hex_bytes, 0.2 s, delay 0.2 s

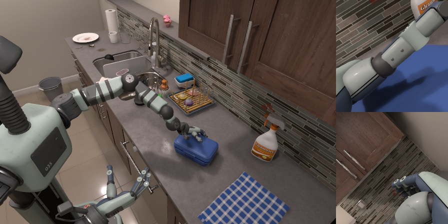R -102 479 321, 8 -15 98, 100 -1 -8, 81, tips 13 -10 103, 18 89 104, 3 90 105, -11 90 102. L 168 847 740, 32 92 -22, -79 13 -60, 76, tips 103 -3 28, 15 -96 101, 3 -89 105, -10 -87 103. Camera 899, 0 65 76, 100 -1 0

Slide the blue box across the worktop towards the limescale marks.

7E88078088008008001908017F57FC7FF7F27FC8007DE7FF80080080082D8E77EC7DF80583C0DF800800800800800800800800800800800800
